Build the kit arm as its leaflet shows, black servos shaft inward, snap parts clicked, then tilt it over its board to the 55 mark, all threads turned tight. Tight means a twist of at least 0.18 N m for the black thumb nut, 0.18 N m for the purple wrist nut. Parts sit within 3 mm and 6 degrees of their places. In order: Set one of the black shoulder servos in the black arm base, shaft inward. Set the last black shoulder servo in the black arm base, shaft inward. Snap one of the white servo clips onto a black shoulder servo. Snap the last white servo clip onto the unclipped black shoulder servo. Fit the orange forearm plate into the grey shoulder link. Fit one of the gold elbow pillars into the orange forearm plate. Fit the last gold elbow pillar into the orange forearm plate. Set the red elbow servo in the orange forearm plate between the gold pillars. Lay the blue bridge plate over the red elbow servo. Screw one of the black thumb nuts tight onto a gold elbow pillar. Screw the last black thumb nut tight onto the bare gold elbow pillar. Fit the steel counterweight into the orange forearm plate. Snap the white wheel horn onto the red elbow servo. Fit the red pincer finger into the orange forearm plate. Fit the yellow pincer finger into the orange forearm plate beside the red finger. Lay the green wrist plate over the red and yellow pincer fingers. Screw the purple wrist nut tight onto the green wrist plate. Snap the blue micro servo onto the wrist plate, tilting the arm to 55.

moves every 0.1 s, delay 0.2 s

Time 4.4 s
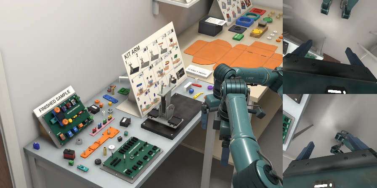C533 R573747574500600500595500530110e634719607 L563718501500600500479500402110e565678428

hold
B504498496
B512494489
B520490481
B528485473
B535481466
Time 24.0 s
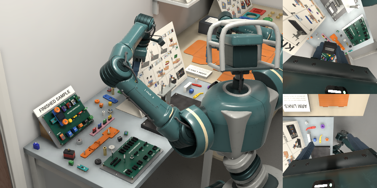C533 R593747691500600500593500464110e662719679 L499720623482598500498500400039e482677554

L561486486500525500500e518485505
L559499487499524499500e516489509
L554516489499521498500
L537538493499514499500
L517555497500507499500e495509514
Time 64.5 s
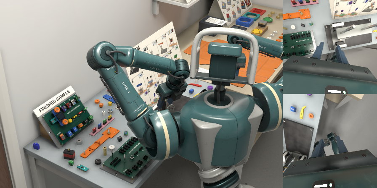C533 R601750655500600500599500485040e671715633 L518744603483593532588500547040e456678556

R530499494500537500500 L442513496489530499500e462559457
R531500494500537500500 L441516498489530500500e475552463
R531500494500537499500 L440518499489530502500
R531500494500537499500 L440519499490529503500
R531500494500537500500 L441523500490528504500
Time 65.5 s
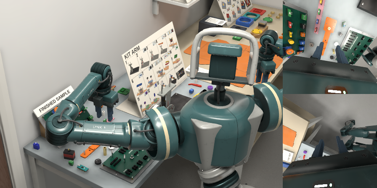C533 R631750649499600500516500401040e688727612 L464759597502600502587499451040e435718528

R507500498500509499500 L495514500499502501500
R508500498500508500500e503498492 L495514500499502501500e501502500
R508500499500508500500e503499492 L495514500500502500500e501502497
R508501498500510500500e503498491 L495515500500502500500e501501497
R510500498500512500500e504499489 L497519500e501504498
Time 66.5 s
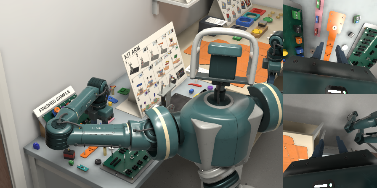C533 R640750648500600500478500402040e691728604 L459776597499600500583500444040e435721527

hold
L500500500
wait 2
L500501500
L501507498500500499500
L503515497500499499500
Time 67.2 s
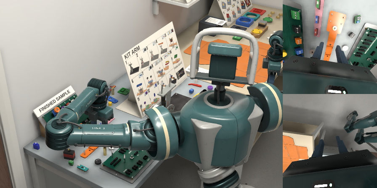C533 R640750648500600500479500402040e691728604 L459777597499600500583500444040e435721527

L502520498
L501520499
L500516500
L500510500
L500505500
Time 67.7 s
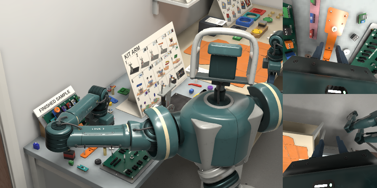C533 R640750648500600500479500402040e691728604 L460786596500600500584500445040e434724526

hold
hold
L500500500
hold
hold
L500500500500500500476
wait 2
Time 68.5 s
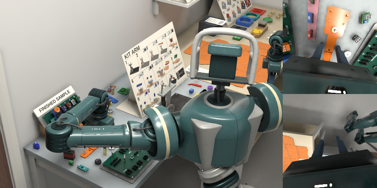C533 R640750648500600500479500402040e691728604 L460787596500600500584500445035e434724526

hold
hold
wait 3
L501488500
L503475502
L512462506
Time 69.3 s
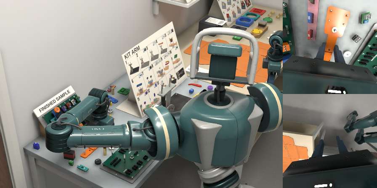C533 R640750648500600500479500402040e691728604 L460785596500600500584500445027e434724526

L521455512
L531454517e502471530
L537457520e506467537
L540458522e509467539
L540459522e514467539
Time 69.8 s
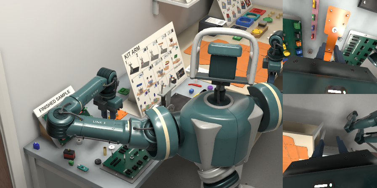C533 R640750648500600500479500402040e691728604 L472762604500600500584500445027e436712539

L540460522e517467537
L540460522e521468536
L541459523500501499500e525469535
L541461523e529471533
L542462523e533472532
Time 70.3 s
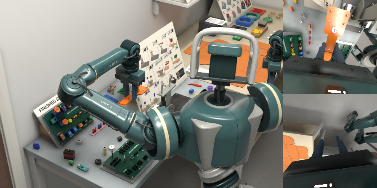C533 R640750648500600500479500402040e691728604 L494740616500600500583500445027e446694560

L543465524e536475531
L543468524e538478530
L541472523e538482527
L533478518
L522487512
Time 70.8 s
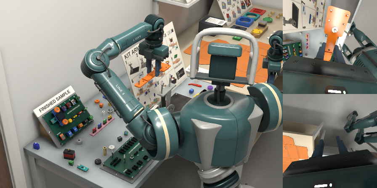C533 R640749648500600500479500402040e691728604 L517721630500600500583500445027e466681577

L511496506
L503502502
L499504501
L499502500
hold
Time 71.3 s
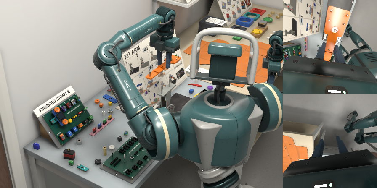C533 R640750648500600500479500402040e691728604 L523719633500600500583500445027e471679581

hold
L500500500
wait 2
L509504499
L518507498500499500500
L520509498
L516510499
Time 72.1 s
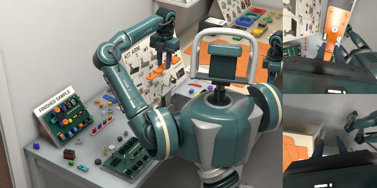C533 R640749648500600500479500402040e691728604 L525720633500600500583500445027e473679582

R500500500 L508510500
L503509500500500500500
L500508500
L500507500
hold
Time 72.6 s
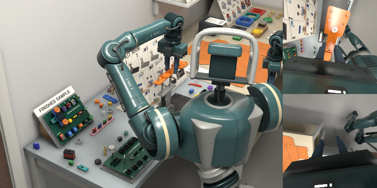C533 R640750648500600500479500402040e691728604 L531725632500600500584500446027e475680584

hold
hold
L500506500
L500513500
L499517500
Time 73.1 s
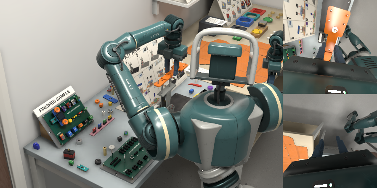C533 R640750648500600500479500402040e691728604 L531727632500600500584500446027e474681584

L500517500
L500518500
L500517500e498503502
L500514500e499501501
L500510500
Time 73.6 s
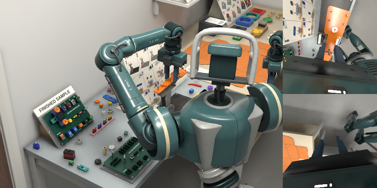C533 R640750648500600500479500402040e691728604 L531736632500600500584500446027e472683586

L500508500
L500506500
hold
hold
L500501500500500500510
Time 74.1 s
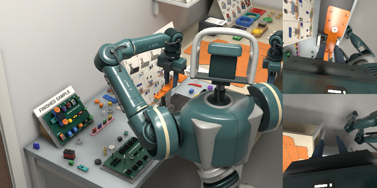C533 R640750648500600500479500402040e691728604 L531741632500600500584500446027e472684586

L500501500500500500508
hold
hold
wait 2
L499487500
L498473499500499500490
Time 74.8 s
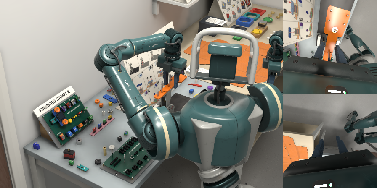C533 R640750648500600500479500402040e691728604 L531741632500600500584500445035e472684586

L491460492499494500500
L483456486499489501500
L479466482499487501500
L479481482498487501500
L484493487498490501500
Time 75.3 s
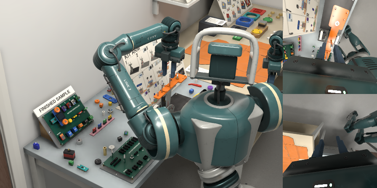C533 R640750648500600500479500402040e691728604 L526724628499600499589500455025e470678578

L488497491499493501500e494497487
L485500487499490500500e490498483
L476502480498484500500e482501477
L466511472497477500500e473506469
L461521467496471501500
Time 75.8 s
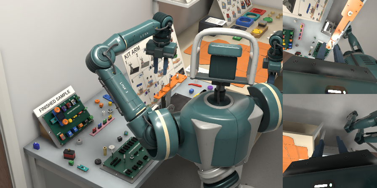C533 R640750648500600500479500402040e691728604 L516721620499600497597500475025e463678568

L460531466496469500500
L462539468496469500500
L463543469496469499500
L465542470497469499500e474532460
L465542470497469499500e477536457
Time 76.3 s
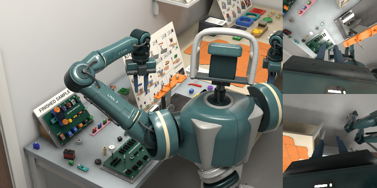C533 R640750648500600500479500402040e691728604 L496736603503599490596500529025e446689548

L464543470497469499500
L464543471497470498500
L465542471497470498500
L467540473498471498500
L470535476498475498500
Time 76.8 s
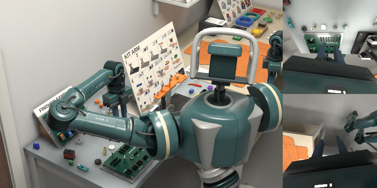C533 R640750648500600500479500402040e691728604 L478760586514599490564499577025e436716522

L477527481498481498500
L484518488499487500500e508521479
L491509495499494501500e504505490
L497504498e500498497
L499502500500500500500
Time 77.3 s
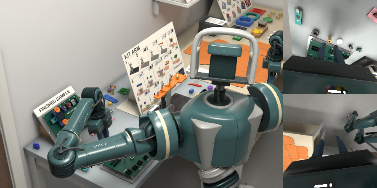C533 R640749648500600500479500402040e691727603 L466775575520598493532500595025e440735507

hold
hold
hold
hold
L500509502
L500518503500500501500
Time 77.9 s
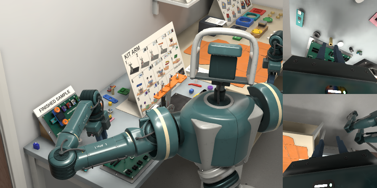C533 R640750648500600500479500402040e691728604 L466776575520598493532500595025e440734507

L500518502
L500513500
L500507500
hold
hold
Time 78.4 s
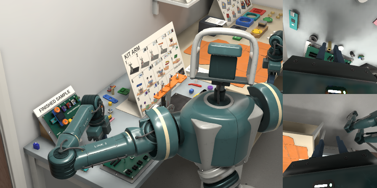C533 R640750648500600500479500402040e691728604 L466783576519598493532501595025e440734507

hold
L500500500501500500475
hold
L500500500500500500500
hold
hold
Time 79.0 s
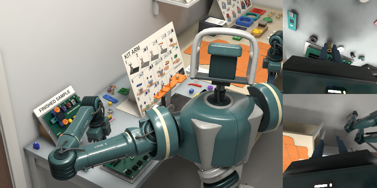C533 R640750648500600500479500402040e691728604 L466783576519598494532500595012e440735506

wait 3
L500489500
L502476501
L510463507500503500500
L519456514500506500500
L529456520499508500500
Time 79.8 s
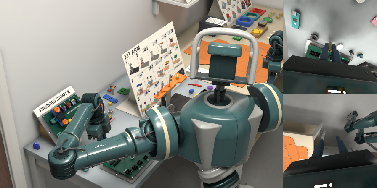C533 R640750648500600500479500402040e691728604 L466776577519598494532500595011e438732509

L535459525499509499500
L538461527500510499500
L538461527500510499500e505455548
L538462526500510499500
L537462526500510499500
